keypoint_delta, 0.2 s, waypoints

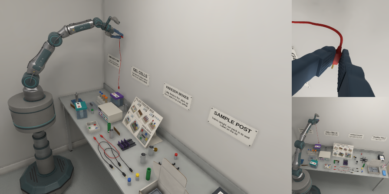R -208 272 1787, 79 43 44, 50 -87 -5, 11. Base. Camera 1920, 4 45 89, 100 -8 0

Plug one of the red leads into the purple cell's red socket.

R500497475506498492495517494 B500500500
